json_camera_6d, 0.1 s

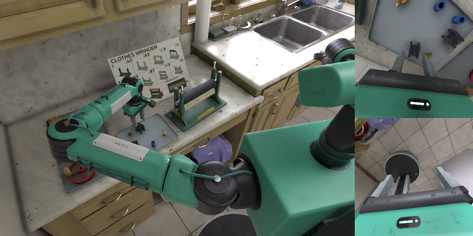R 518 -63 846, 1 68 73, 98 -15 13, 110. L -186 12 1053, 1 69 73, -56 61 -57, 44. Base. Camera 856, 0 -68 -73
{"right": {"position": [0.518, -0.063, 0.846], "rotation": [-0.198, -0.714, 0.671, 0.980, -0.148, 0.132], "gripper": 0.110}, "left": {"position": [-0.186, 0.012, 1.053], "rotation": [0.830, 0.403, -0.387, -0.558, 0.605, -0.567], "gripper": 0.044}, "base": [0.000, 0.000, 0.000]}

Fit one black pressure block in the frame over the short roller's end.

{"right": {"position": [0.518, -0.064, 0.846], "rotation": [-0.198, -0.715, 0.671, 0.980, -0.148, 0.132], "gripper": 0.110}, "left": {"position": [-0.185, 0.029, 1.071], "rotation": [0.826, 0.409, -0.387, -0.563, 0.605, -0.564], "gripper": 0.043}, "base": [0.000, 0.000, 0.000]}
